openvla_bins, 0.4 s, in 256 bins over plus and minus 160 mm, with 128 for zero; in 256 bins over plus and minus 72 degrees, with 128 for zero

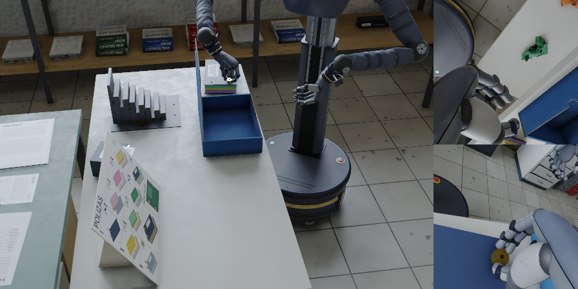R 58 -291 2260, 1 78 62, 93 22 -30, 19, tips 15 28 124, 24 62 125, 6 62 125, -10 40 63, -21 39 57. L 319 -195 2059, -97 12 21, -22 -78 -59, 24, tips 15 -28 124, 21 -66 125, 4 -66 125, -12 -67 122, -28 -69 109. Base. Camera 2046, -2 -78 -62

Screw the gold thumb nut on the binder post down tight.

129 128 128 129 190 177 10 129 131 127 128 127 127 128 126 127 128 128 126 128 128 126 128 128 128 128 128 128 64 128 128 128 128 128 128 128 128 128 128 128 128 128 128 128 128 128 128
